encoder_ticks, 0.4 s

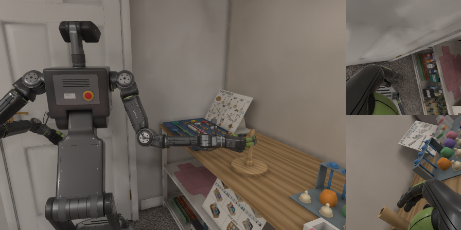R joints -25 16 111 72 80 -13 29, -199 -819 978, 48 -88 -1, -88 -48 -2, 37, tips 15 21 125, 24 73 126, 6 73 126, -10 40 66, -21 39 60. L joints -37 41 -1 126 77 -56 44, 203 138 849, -33 -88 -34, -77 5 63, 96, tips 15 12 123, 21 -106 124, 4 -106 125, -13 -107 122, -28 -104 102. Torso joints 474. Base. Camera -1196 -293 1383, 95 -14 -27, -14 -99 0
1760,2225,3311,2864,2956,1899,2380,37,15,21,125,24,73,126,6,73,126,-10,40,66,-21,39,60,1627,2516,2039,3478,2929,1412,2553,96,15,12,123,21,-106,124,4,-106,125,-13,-107,122,-28,-104,102,474,0,0,2048

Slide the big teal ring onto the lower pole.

1773,2111,3335,3079,2752,1783,2577,36,15,21,125,24,72,126,6,73,126,-10,40,65,-21,39,60,1629,2516,2038,3478,2929,1411,2555,96,15,12,123,21,-106,124,4,-106,125,-13,-107,122,-28,-104,102,474,0,0,2048
